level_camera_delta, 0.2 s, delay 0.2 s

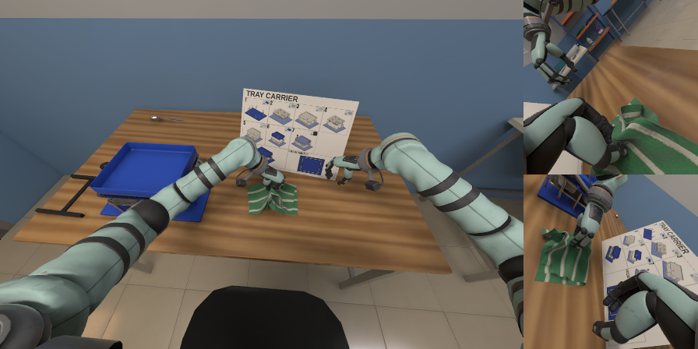R 231 451 340, 0 100 0, -66 0 75, 25, tips 13 21 104, 18 58 105, 3 58 106. L 41 520 344, 2 100 0, -100 2 6, 0, tips 13 -23 104, 17 -35 103, 5 -35 104. Base. Head 4 44. Camera 582, -1 78 62, 100 1 0

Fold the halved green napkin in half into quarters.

R500500500500500500499t500500500i500501500m500500500 L500495500500500500500t502478492i498512493m499505497 B500500500 E499500
